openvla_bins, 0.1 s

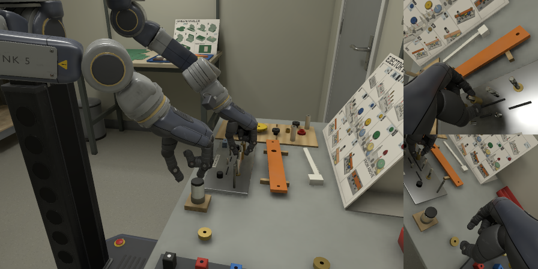R -21 69 545, 2 91 42, 96 -14 24, 12, tips 15 28 124, 15 67 126, 6 43 74, -10 41 66, -21 39 59. L 110 45 830, 1 91 42, -100 -1 6, 5, tips 16 -32 124, 16 -61 124, 7 -45 63, -10 -43 56, -22 -42 51. Base. Camera 426, -2 -91 -42

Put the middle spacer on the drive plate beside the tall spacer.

128 128 128 128 128 128 34 128 128 128 128 128 128 128 128 128 128 128 128 128 128 128 132 118 128 128 129 128 19 128 130 128 128 127 128 128 128 128 128 128 128 128 128 128 128 128 128
